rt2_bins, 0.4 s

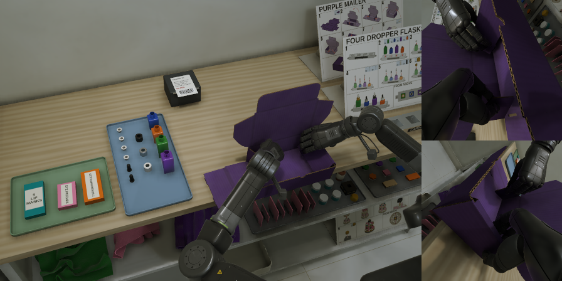R 644 -103 841, 49 4 -87, -2 100 3, 32, tips 14 26 123, 21 76 125, 4 71 124, -12 70 121, -27 73 109. L 638 88 849, 57 15 -81, -33 94 -5, 0, tips 16 -39 124, 17 -50 125, 6 -45 63, -10 -42 56, -22 -42 51. Base. Camera -89 526 1838, 64 -23 -73, -32 -95 2

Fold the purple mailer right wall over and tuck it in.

0 128 121 125 128 126 128 227 129 132 127 128 124 127 128 125 128 128 126 128 128 127 128 128 128 128 128 128 128 255 128 128 128 128 128 128 128 128 128 128 128 128 128 128 128 128 128 128
